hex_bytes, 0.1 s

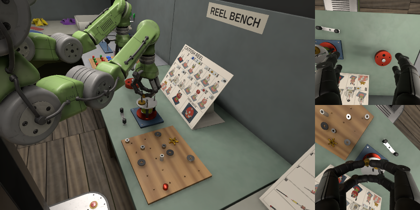R -26 425 680, 0 100 -1, -90 0 44, 7, tips 18 -12 130, 18 11 130, -18 7 128, -18 -6 128. L -152 389 923, 0 100 0, -44 0 90, 126, tips 18 74 147, 18 -74 147, -18 -74 147, -18 74 147. Base. Camera 588, 3 57 82, 100 -6 0

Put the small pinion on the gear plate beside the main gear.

71483C83C7F0813721FFF800800800800800800800800800800800800800800800800800800000800800800800800800800800800800800800800800800
